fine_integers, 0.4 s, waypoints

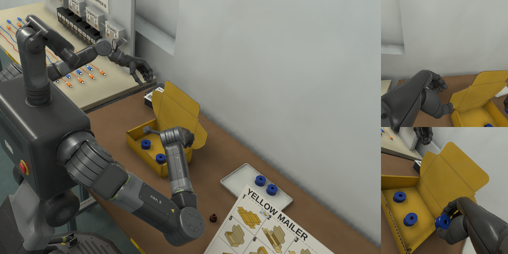R 459 -113 131, 16 8 -98, 87 46 18, 28, tips 15 26 124, 21 68 125, 4 70 125, -12 64 122, -27 65 110. L 548 210 224, -1 -77 -64, -100 1 0, 36, tips 15 -21 125, 21 -72 125, 4 -72 125, -13 -73 122, -27 -74 109. Base. Camera -322 -838 1171, 57 49 -66, 73 -68 12
45893,-11339,13068,15629,26043,2328,2777,1506,2638,12384,2143,6829,12511,366,7002,12484,-1215,6353,12189,-2744,6534,10964,54765,21033,22353,16870,-17120,7927,3608,1479,-2100,12458,2054,-7181,12522,396,-7234,12546,-1267,-7278,12155,-2699,-7444,10897,0,0,0

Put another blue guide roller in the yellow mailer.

44905,-34,10364,13448,27492,2430,1312,1683,4347,11884,2026,5717,12224,411,6400,12279,-1217,6348,12191,-2756,6609,10963,54823,21131,22300,16870,-17110,7918,3621,1505,-2056,12428,2053,-7182,12496,400,-7271,12495,-1265,-7198,12155,-2708,-7380,10896,2,-3,0
